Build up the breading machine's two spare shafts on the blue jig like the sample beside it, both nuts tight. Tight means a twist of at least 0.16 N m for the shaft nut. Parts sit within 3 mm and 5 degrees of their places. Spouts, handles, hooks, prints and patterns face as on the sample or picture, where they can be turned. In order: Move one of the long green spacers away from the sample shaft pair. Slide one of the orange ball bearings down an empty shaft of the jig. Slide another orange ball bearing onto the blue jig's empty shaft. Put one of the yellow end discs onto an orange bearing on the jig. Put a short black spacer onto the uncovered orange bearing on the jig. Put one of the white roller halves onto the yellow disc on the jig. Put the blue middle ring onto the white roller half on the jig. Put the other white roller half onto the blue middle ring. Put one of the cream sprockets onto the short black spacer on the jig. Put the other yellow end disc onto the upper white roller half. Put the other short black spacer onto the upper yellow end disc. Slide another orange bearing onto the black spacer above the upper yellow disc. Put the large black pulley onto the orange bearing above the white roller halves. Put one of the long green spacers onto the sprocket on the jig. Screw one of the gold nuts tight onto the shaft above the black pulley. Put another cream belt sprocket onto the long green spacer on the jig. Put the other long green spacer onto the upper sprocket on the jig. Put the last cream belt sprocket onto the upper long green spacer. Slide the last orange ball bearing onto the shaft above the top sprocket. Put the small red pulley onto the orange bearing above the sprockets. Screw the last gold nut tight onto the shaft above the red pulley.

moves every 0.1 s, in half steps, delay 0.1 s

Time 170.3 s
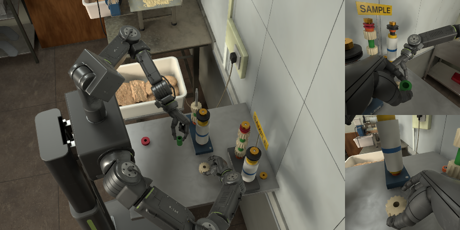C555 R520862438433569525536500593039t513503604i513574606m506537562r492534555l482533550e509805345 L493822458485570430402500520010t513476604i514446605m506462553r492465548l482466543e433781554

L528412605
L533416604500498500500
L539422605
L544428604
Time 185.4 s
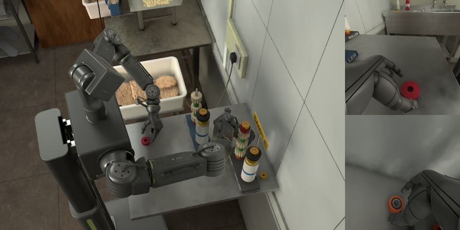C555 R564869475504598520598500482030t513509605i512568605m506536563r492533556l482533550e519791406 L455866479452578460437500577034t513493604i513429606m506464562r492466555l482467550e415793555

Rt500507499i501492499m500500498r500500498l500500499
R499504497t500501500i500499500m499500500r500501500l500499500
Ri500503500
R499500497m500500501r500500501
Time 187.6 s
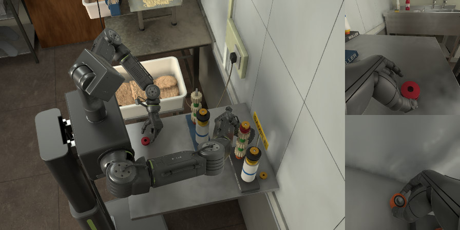C555 R566864477504598520598500482014t513521604i513558605m506536557r492534552l482533546e519788407 L455866479452578460437500577034t513493604i513429606m506464562r492466555l482467550e415793555

R498370547500492500500e501430520
R490364550500490500500m500500497r500500498l500501498e498432521
R486360550500488500500e494434519
R477360551500484500500e491432516
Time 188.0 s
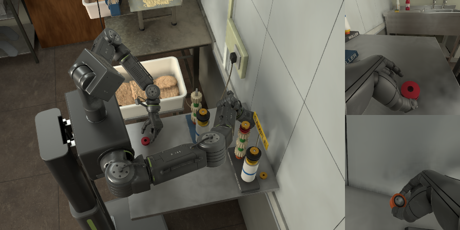C555 R566843485503598520599500487014t513521604i513558605m506536554r492533550l482533544e519776410 L455866479452578460437500577034t513493604i513429606m506464562r492466555l482467550e415793555

R468362547500480500500m500501499r500501499l500501499e491432516
R452376539500474500500e495436502
R435394527500468500500e498436484
R415426508502460501500
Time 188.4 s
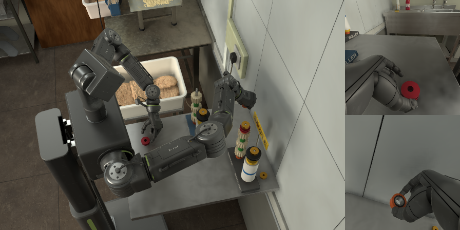C555 R560822494501598520600500498014t513521604i513558605m506537553r492534548l482534543e518765411 L455866479452578460437500577034t513493604i513429606m506464562r492466555l482467550e415793555

R402454492502454501500t502513497r499501499
R396472485502450501500
R398478484500450500500
R404470491500450500500e506478464
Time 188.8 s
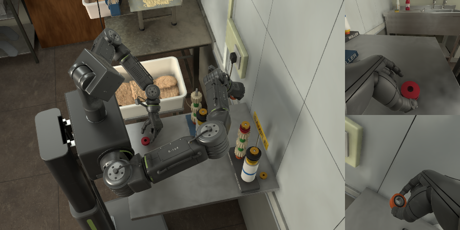C555 R545814494496598520597499523014t513521604i513558605m506537553r491535548l482535543e520759402 L455866479452578460437500577034t513493604i513429606m506464562r492466555l482467550e415793555

R411462500499448502500e502476473
R417454507499448502500e499476480
R420454510499448502500e499480487
R422460511502450501500e499486493
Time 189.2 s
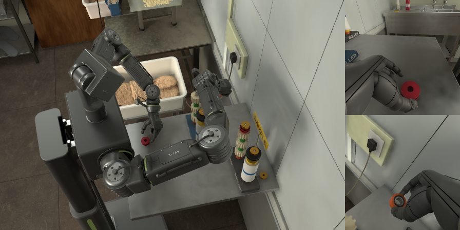C555 R530808494490598518587499550014t513521604i513558605m506537553r491535548l482535543e520755398 L455866479452578460437500577034t513493604i513429606m506464562r492466555l482467550e415793555

R425470510502454501500
R426482511502460501500
R431492511499468502500
R441498513499478502500
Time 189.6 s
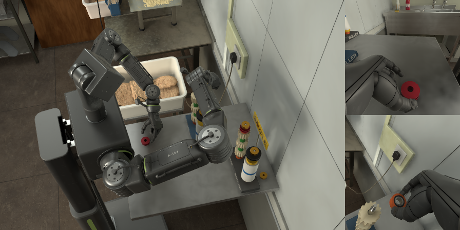C555 R518803496486598515571499570014t513521604i513558605m506537553r491535548l482535543e520753398 L455866479452578460437500577034t513493604i513429606m506464562r492466555l482467550e415793555

R454502512499486502500
hold
R487502501
hold
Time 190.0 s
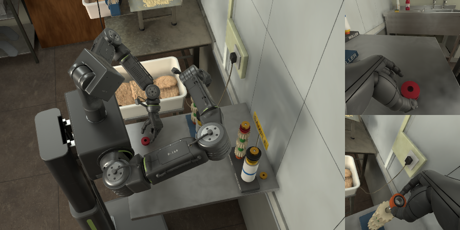C555 R511803499484598513565500576014t513521604i513558605m506537553r491535548l482535543e520754400 L455866479452578460437500577034t513493604i513429606m506464562r492466555l482467550e415793555

hold
hold
R499502497t502522493i503478492r500501500 L492508493
R501504498t503532487i505469485 L487518488
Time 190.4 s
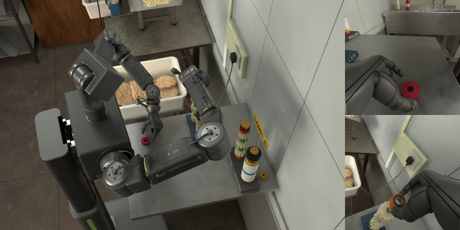C555 R511804499484598513565500576014t513521604i513557605m506537553r491535548l482535543e520754401 L455867479452578460437500577034t513493604i513429606m506464562r492466555l482467550e415793555

R501510498t503533486i505468485 L486524486
R499516497t504534485i506468484 L489522489
R499524497r500500499 L492516493
R497530497 L495510496
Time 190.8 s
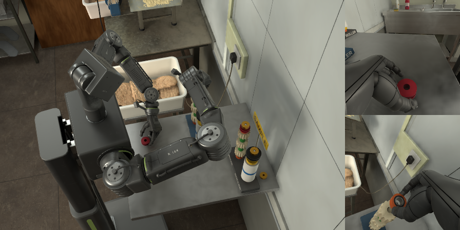C555 R511806499484598513565500576013t513521604i512557605m506537553r491536547l482535543e520755401 L454870477452578460437500577034t513493604i513429606m506464562r492466555l482467550e416795554

R499532497
R497528497 L499502497
R500520496
hold
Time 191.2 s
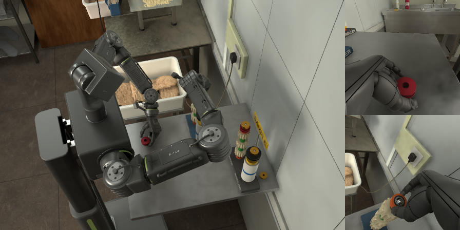C555 R511810499484598514565500576013t513522604i512557605m506537553r491536547l482535543e520758401 L453871477452578460437500577034t513493604i513429606m506464562r492466555l482467550e416796554

hold
hold
R499506497
hold
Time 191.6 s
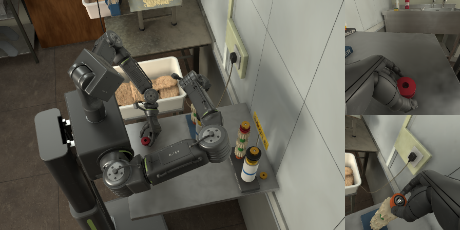C555 R511811499484598514565500576013t514522604i512557605m506537553r491536547l482535543e521758401 L453871477452578460437500577034t513493604i513429606m506464562r492466555l482467550e416796554

R499502497t501518495i503482495
R499496497t499500500i500499500e497492501
R499492497t500499500i500501500
R499488497t500499500i500501500
R497486497t500499500i500501500
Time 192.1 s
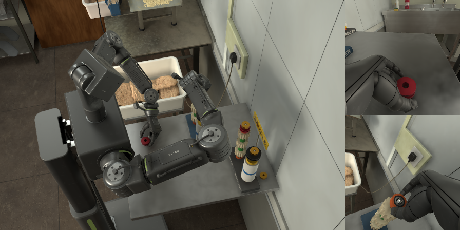C555 R511810499484598513565500576017t513519605i512559605m506537553r491536547l482535543e520757401 L453871477452578460437500577034t513493604i513429606m506464562r492466555l482467550e416796554

Rt500498500i500502500
Rt500495500i500505500m500499503r500500502l500500502
Rt500496500m500500505r500499503l500499503
Rt499498500i500502500m500500506r500499506l501498503
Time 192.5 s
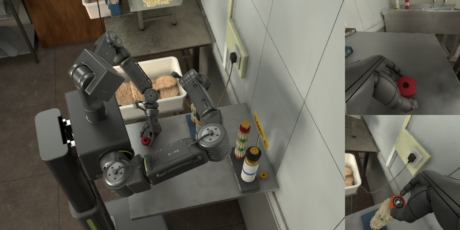C555 R511809499484598513565500576021t513516605i512563605m506537555r491535548l482535544e520756401 L453871477452578460437500577034t513493604i513429606m506464562r492466555l482467550e416796554

Rm500500505l501499504
R499498497t499504500i500497500m500500505r500499505l500499505
Rt500510500i501492500
R499500497t500504500i501495500l500500502
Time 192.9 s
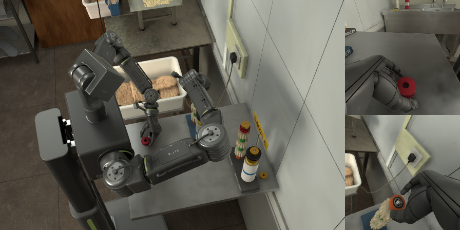C555 R511809499484598513565500576020t512517605i512562605m506537561r492534554l482533549e520756401 L453871477452578460437500577034t513493604i513429606m506464562r492466555l482467550e416796554

Rt501517496i502483496m500500499r500500499l501501499
Rt500499500i500496500m499500500r500500501l501500500
Rt501506499i501495499r500501500
Rt500505499i501495499m500500499r500500499l500500499
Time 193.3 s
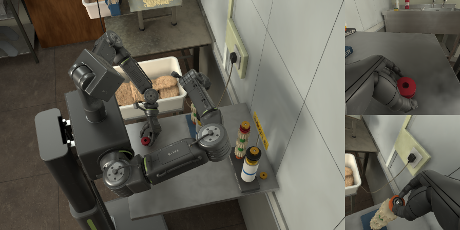C555 R511809499484598513565500576008t513525604i513554605m505537562r492534555l482533550e520756401 L453871477452578460437500577034t513493604i513429606m506464562r492466555l482467550e416796554

R499506497t500507498i500494498m500500498r500500498
R497510497501500498500t500508498i500493498m500500497r500500498l500500498
R497514497t501509497i501492497m500500498r500500498l500500498
R500520496t501510497i502491497m500500498
